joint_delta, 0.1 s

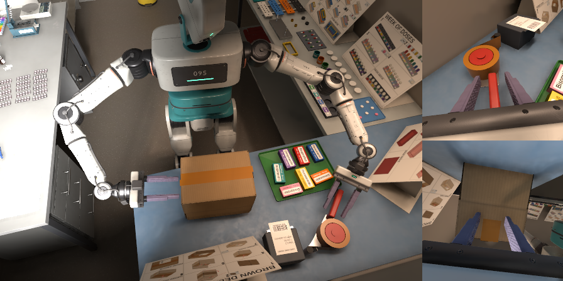R joints 76 56 -109 80 2 62 61, 472 -135 131, 0 98 -18, -100 0 0, 60. L joints 55 66 -74 55 -31 47 -85, 605 475 51, 65 -50 -58, -60 -80 1, 60. Torso joints 378. Base. Camera 886 -30 1086, -54 5 -84, 11 99 -1

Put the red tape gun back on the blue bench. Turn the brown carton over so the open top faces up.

L575540454580425508681500 B500500500
